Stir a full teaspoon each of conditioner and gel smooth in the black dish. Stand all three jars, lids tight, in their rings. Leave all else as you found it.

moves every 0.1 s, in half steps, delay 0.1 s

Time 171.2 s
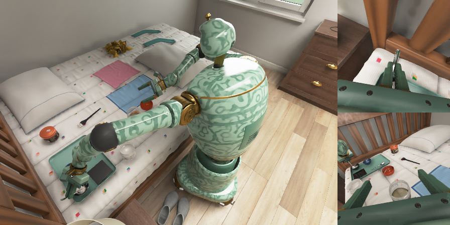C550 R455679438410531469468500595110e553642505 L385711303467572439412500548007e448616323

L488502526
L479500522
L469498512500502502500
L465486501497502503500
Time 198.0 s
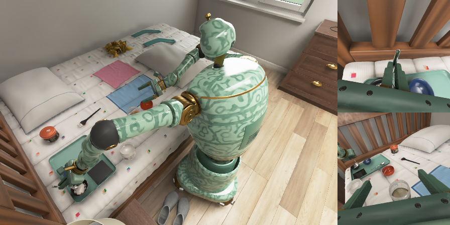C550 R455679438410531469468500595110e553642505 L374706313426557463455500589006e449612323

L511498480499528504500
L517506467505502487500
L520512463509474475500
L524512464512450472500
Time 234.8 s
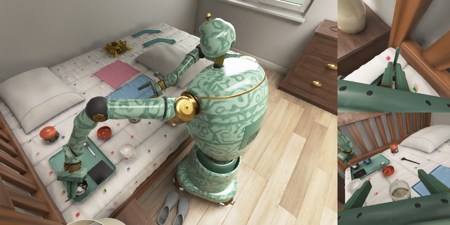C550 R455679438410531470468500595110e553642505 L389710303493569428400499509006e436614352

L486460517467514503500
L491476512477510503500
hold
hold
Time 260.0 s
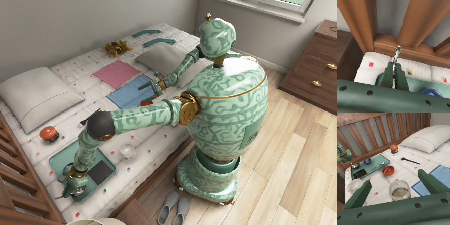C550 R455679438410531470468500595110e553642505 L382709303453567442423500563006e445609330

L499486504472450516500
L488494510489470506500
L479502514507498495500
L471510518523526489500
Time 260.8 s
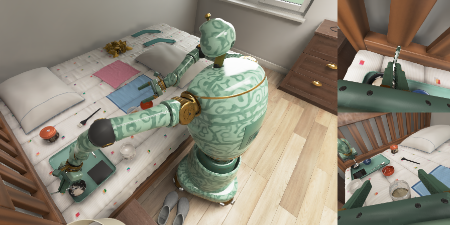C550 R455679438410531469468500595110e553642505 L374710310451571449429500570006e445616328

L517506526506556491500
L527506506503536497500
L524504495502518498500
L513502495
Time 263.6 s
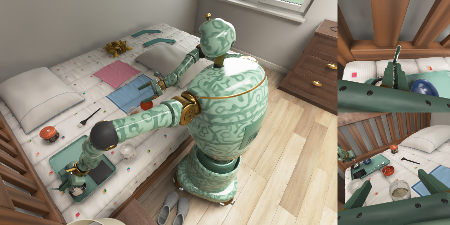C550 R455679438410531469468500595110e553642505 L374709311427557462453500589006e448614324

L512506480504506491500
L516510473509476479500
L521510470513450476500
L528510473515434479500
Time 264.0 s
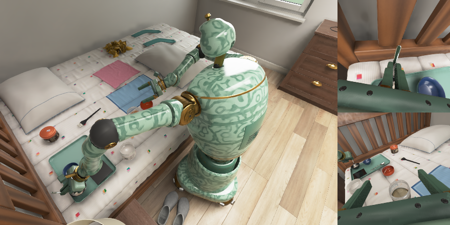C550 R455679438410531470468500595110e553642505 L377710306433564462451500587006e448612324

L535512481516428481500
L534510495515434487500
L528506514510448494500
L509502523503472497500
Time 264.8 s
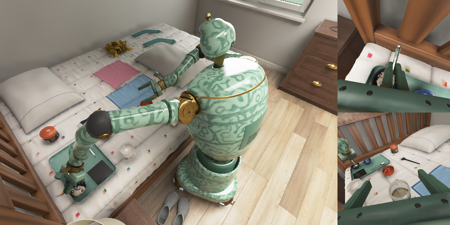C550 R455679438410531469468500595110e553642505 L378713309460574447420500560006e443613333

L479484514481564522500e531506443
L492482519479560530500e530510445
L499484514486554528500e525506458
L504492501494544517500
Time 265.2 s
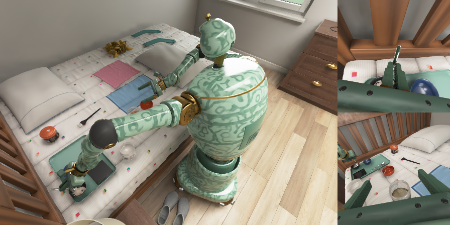C550 R455679438410531469468500595110e553642505 L374709312429559463454501589006e447613325

L509502486502520500500
L513508476508494483500
L517510469509464475500
L523510468511442476500
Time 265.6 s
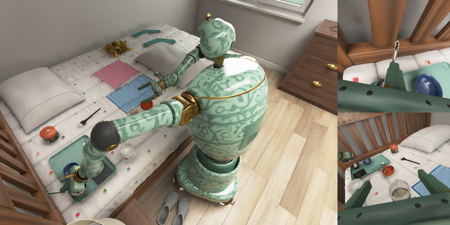C550 R455679438410531470468500595110e553642505 L376710308428562469461500592000e449612322

L527510479512442482500
L518506494508466491500
hold
hold
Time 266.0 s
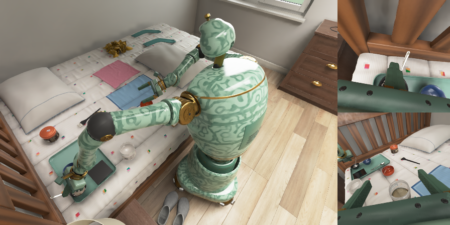C550 R455679438410531470468500595110e553642505 L379712305447571454434499575000e445610330

hold
hold
hold
Le504502493
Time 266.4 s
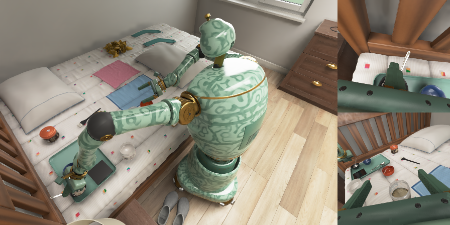C550 R455679438410531469468500595110e553642505 L379712305447571454434500575000e445610330

Le511508476
Le518512465
Le521514461
Le520516463
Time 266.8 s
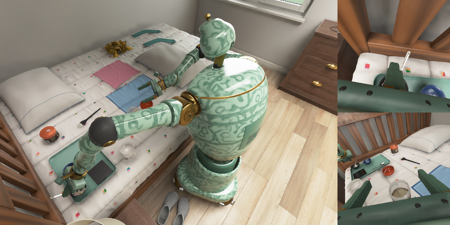C550 R455679438410531469468500595110e553642505 L379712305447571454434500575000e447611326

Le517518469
Le516516473
Le516516475
Le516518475
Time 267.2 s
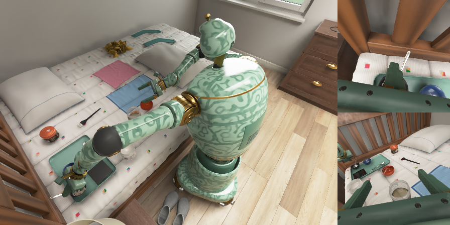C550 R455679438410531469468500595110e553642505 L379712305447571454434500575000e451615319

Le513520478
L502500500e512518480
Le512518482
hold
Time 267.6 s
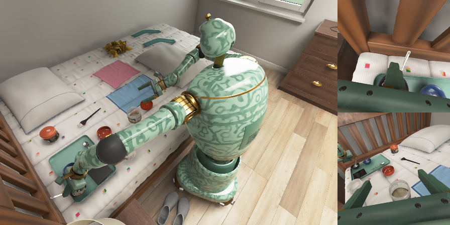C550 R455679438410531469468500595110e553642505 L379712305447571454434500575000e455619313

L500500500
hold
hold
hold
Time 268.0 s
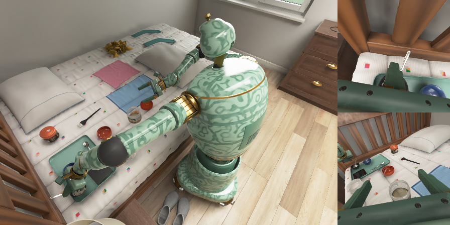C550 R455679438410531469468500595110e553642505 L379712305447571454434500575000e455620313

L495498505509506486513e507494495
L486496509521514470527
L481490512526518465500
L481490514526518467513
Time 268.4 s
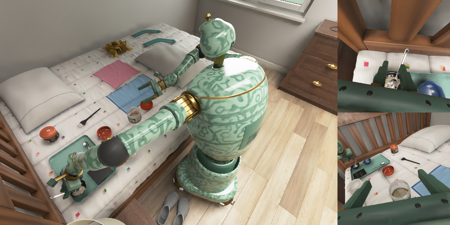C550 R455679438410531469468500595110e553642505 L377711306455582464439501579027e456619313

L483490515524520466500
L484492515524520466500
L491494512517512479500
L498498508
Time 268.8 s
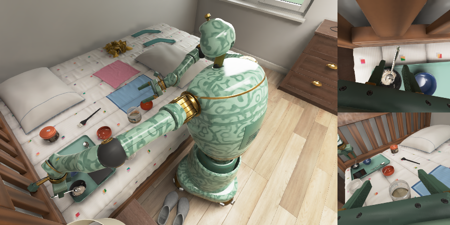C550 R455680438410531469468500595110e553642505 L373710309473595485451500587040e453625314

L502498502500502498500
hold
hold
hold
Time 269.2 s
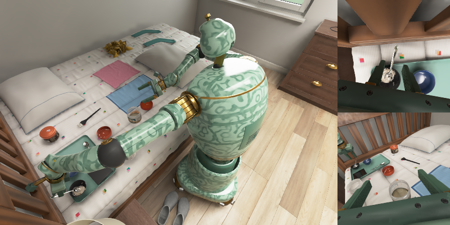C550 R455679438410531469468500595110e553642505 L374710309474595485451500587040e453625314

hold
L495520495502500500490
L488540491502500498486
L486544491
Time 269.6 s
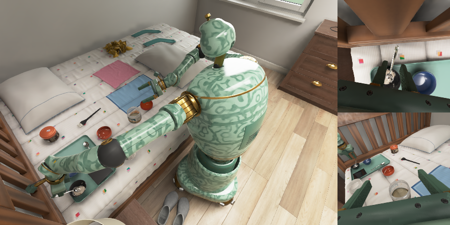C550 R455679438410531469468500595110e553642505 L373712309474596486451499587026e452626315

L490534492500500498500
L495524495
L497518497
L497510497
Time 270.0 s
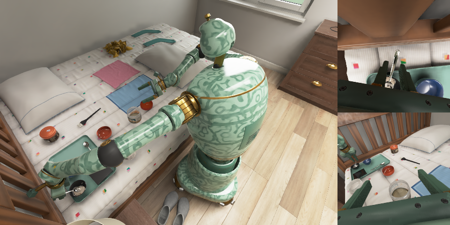C550 R455679438410531470468500595110e553642505 L371720307475596487451499587026e449634318

hold
hold
L502498500500498500474
hold
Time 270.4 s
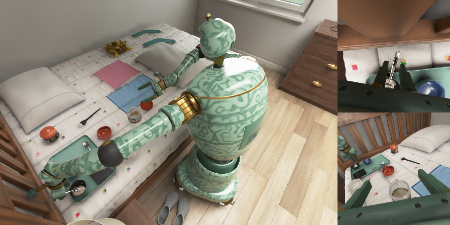C550 R455679438410531469468500595110e553642505 L370721307475596487451500587026e449636319

hold
hold
hold
hold
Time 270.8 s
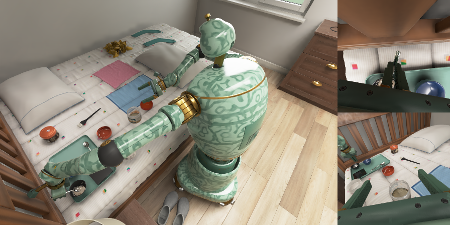C550 R455679438410531469468500595110e553642505 L370721307476596487451500587007e449636319

L508480491488492518500
L515462487476482534500
L523458491473476539500
L522468492474472533500
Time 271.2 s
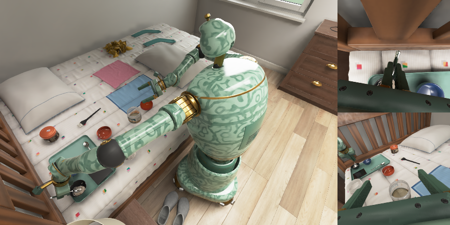C550 R455679438410531469468500595110e553642505 L372716305463589473443501582007e452628315

L520474494473466531500
L518478494475464529500
L508492502488468516500
L496506509502476502500
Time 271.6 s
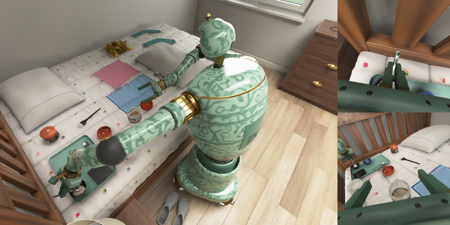C550 R455679438410531469468500595110e553642505 L377711305455573449425500567007e453622315

L485498513494506507500
L479482514477540520500
L488476510474554527500e515476487
L502482502483548523500e517474485
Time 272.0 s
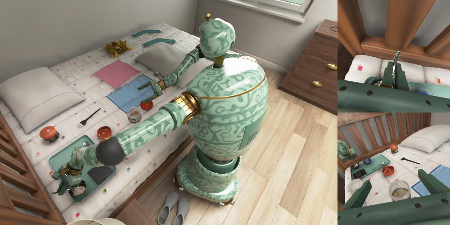C550 R455679438410531469468500595110e553642505 L373709307443564449433500575007e452624315

L513496488497524505500
L519508478509494488500
L522512472516462481500
L528514475519442479500
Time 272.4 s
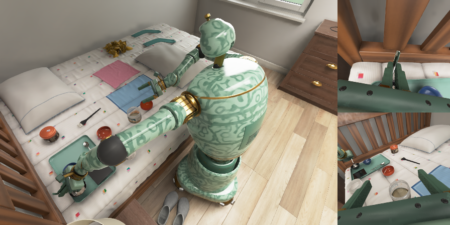C550 R455679438410531469468500595110e553642505 L376710303441565452436499577007e454620314

L532514486518436481500
L529512496515442487500
L510506508508466491500
L488502516503494497500
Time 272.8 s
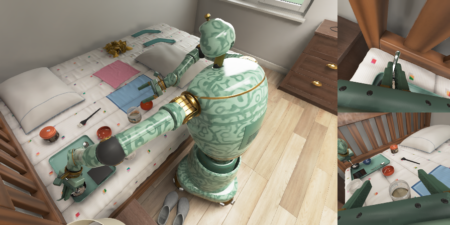C550 R455679438410531470468500595110e553642505 L381712302467575442413500549007e452624315

L472496516497520503500
L467492511490540508500
L474486509485546513500
L488484510484544515500
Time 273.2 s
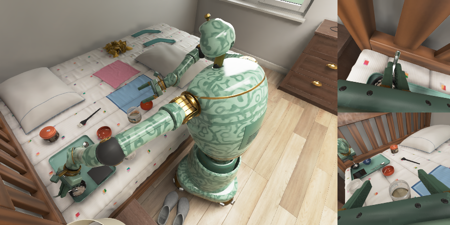C550 R455679438410531469468500595110e553642505 L375711305452570447425500566007e452624316

L499488504489528512500
L507496495
L511504488503494497500
L513506488508482490500
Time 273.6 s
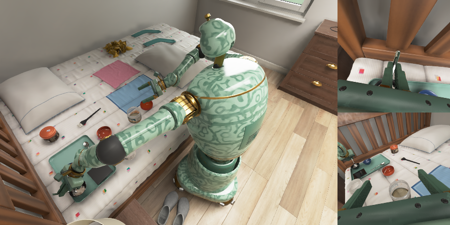C550 R455679438410531469468500595110e553642505 L376710305444566449433500574007e453621315

L510504492510478490500
L505504495508480493500
L505506497508484493500
L504504499508486493500
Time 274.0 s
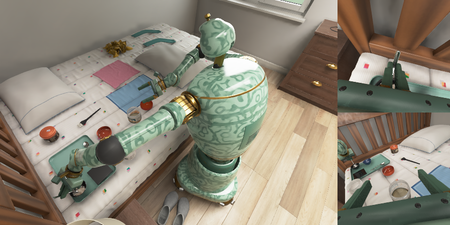C550 R455679438410531469468500595110e553642505 L377711303455571447424500565007e452622315

L500502500505490495500
L497500505502496498500
L490494510495512505500
L485488513487528514500
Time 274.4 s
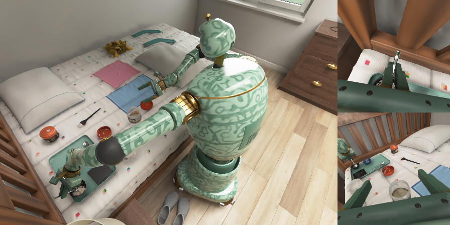C550 R455679438410531469468500595110e553642505 L376712304459574447421500561007e452624316

L488484510482536519500
L496484507484536519500
L504490499492524509500e513486488
L513500488500504498500e510490492
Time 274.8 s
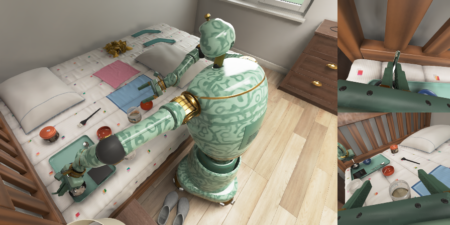C550 R455679438410531469468500595110e553642505 L375709306438562451438500578007e453621315

L519508479510478490500
L525512477516456485500
L532512482517440485500
L537512492517434487500
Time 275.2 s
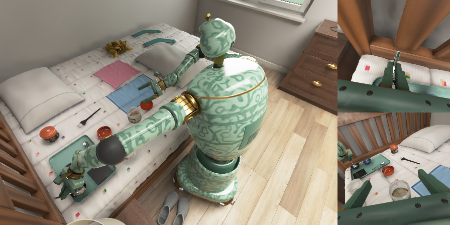C550 R455679438410531470468500595110e553642505 L379711302454570446423499564007e453621315

L525508507510448492500
L504502519503470495500
L477498520500502498500
L458498513498532502500
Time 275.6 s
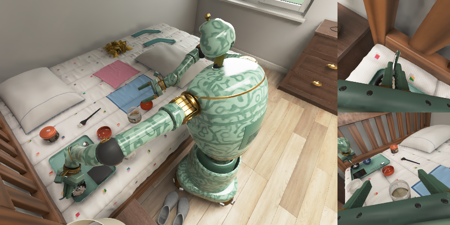C550 R455679438410531470468500595110e553642505 L382712304475576440408500538007e451627317

L457488511485554511500
L466478513475564521500
L484476515472564527500
L498480510476556526500
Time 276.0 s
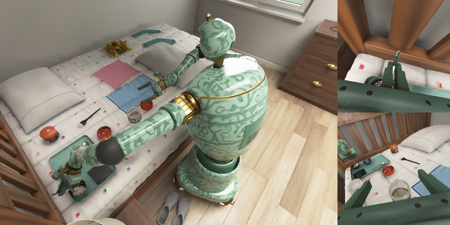C550 R455679438410531469468500595110e553642505 L373709307442561447433500574007e452623316

L509492498491536512500
L513500486502516498500
L509502486503506495500
hold
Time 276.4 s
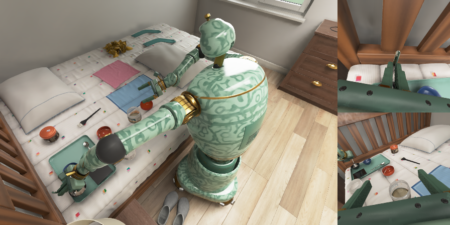C550 R455679438410531469468500595110e553642505 L375708306431557456446500584007e454619315

hold
hold
L511504488508480491500
L521510478514458483500e500508498
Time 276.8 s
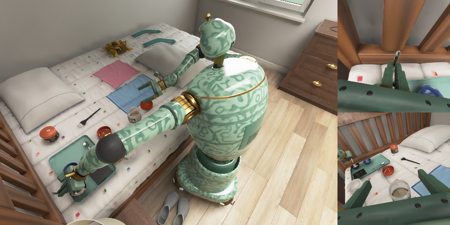C550 R455679438410531469468500595110e553642505 L375708305432558455445500584007e454618315

L532514476519442479500e496516501
L536514483520434482500
L538512496517434487500
L533508509512442492500
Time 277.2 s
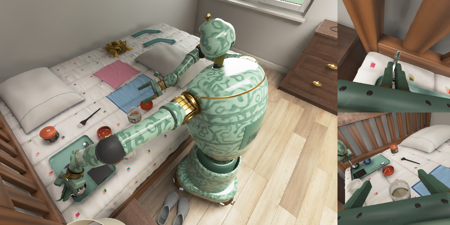C550 R455679438410531470468500595110e553642505 L381711300463572442415499553007e453621315

L515504517505460497500
L493502521502482498500
L470500516500508500500
L455496509498532502500
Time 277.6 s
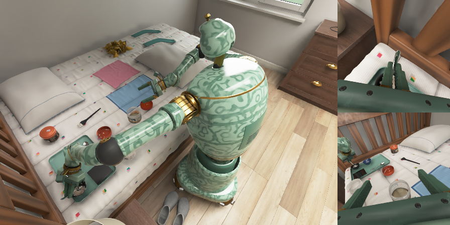C550 R455679438410531470468500595110e553642505 L383712304479576438405500533007e450628317

L453488508488552510500
L463480508476564517500
L481476510470564524500
L496478509472558527500
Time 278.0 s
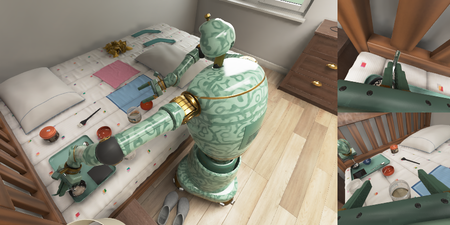C550 R455679438410531469468500595110e553642505 L374710306450565443424500565007e451626317

L508490500486540515500
L515500487500518498500
L519508478511490486500
L524512474516464481500
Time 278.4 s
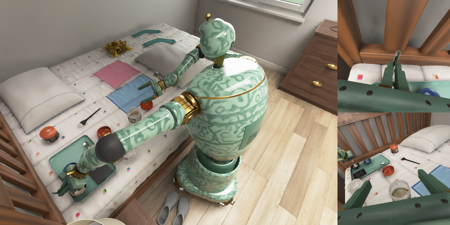C550 R455679438410531469468500595110e553642505 L376708305434557451441500580007e453619316

L529514478521446480500
L536514483522434482500
L540512494519432488500
L535508508512438492500
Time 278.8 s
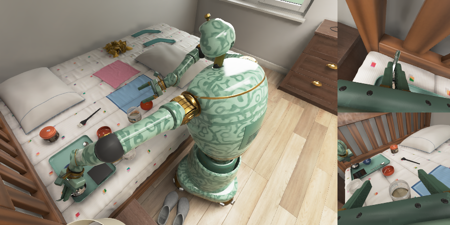C550 R455679438410531470468500595110e553642505 L382711300465572441414499550007e452621317

L517504518505458495500
L495500523502480498500
L468490524500506500500
L448478522498530502500
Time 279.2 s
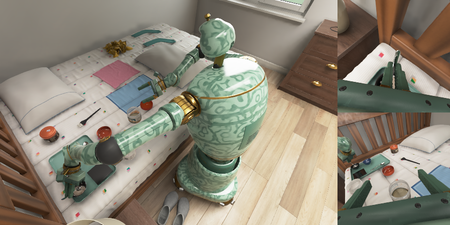C550 R455679438410531470468500595110e553642505 L383712304482576437404500528007e450628318

L446472511486550509500
L456472503472562516500
L478474499466564523500e515460487
L496478499470560526500
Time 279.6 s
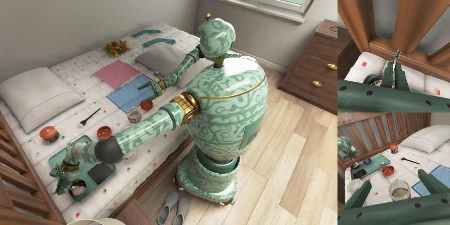C550 R455679438410531469468500595110e553642505 L373706306449561439424500565007e451624317

L514488491482542519500
L527498481495520505500
L530506474510492490500
L533512472521468480500
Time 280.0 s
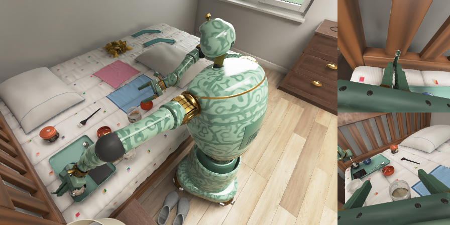C550 R455679438410531469468500595110e553642505 L376705303434553447437500578007e453619316

L538516475526446475500
L542520485529436478500
L544516503524432485500
L537510520514438491500
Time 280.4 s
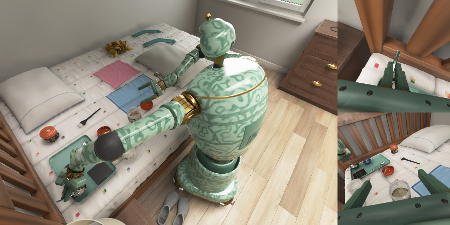C550 R455679438410531469468500595110e553642505 L384708299466572439412499548007e453618316

L515506534507456495500
L490502535502476498500
L461502520500502500500
L441502506498526502500
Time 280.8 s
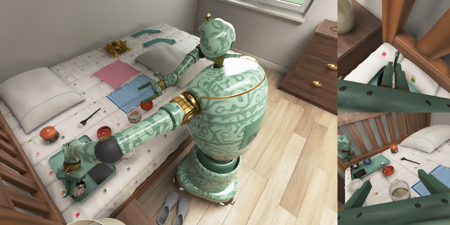C550 R455679438410531470468500595110e553642505 L385710306485576436403500523007e450626318

L443494498486548507500
L454482496474562515500
L474474498466566523500
L493474503466562525500
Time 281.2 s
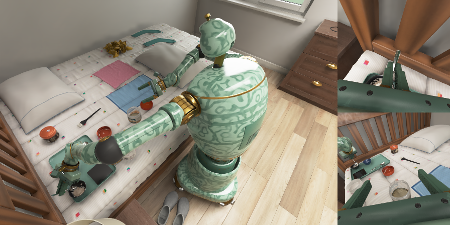C550 R455679438410531469468500595110e553642505 L374708305458565437416499555007e449628318

L511484496478546518500
L522496484495522505500
L528506475510494490500
L533514472519470479500
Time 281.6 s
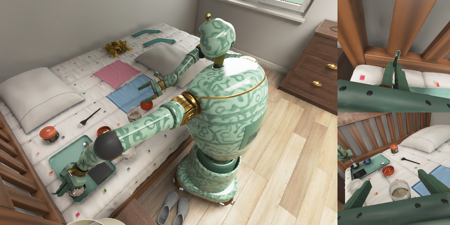C550 R455679438410531469468500595110e553642505 L377706303439555443432499573007e452618318

L538516477527450477500
L542518487529436480500e498518498
L542514503523432487500
L539512517516438491500
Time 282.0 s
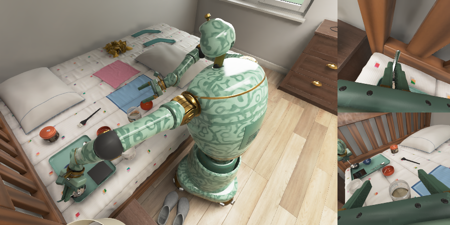C550 R455680438410531469468500595110e553642505 L384709299468571438410499545007e451618318

L526504514509462496500
hold
hold
L502500500500498500500
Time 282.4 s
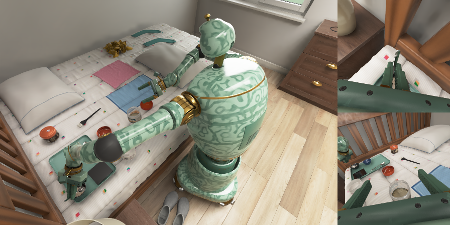C550 R455679438410531469468500595110e553642505 L389710302485576436403500523007e450623318

hold
L500500500500500500500
L499498504500500500500
L493498515500492500500
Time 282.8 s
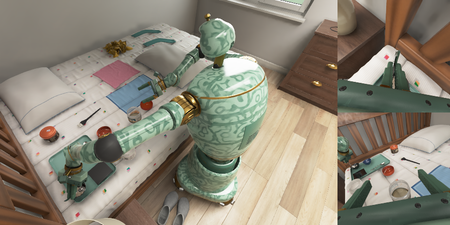C550 R455679438410531469468500595110e553642505 L388710302485576436403500522007e450623318

L482500525500488500500
L464502517500502500500
L448502503498524502500
L444494494489546506500
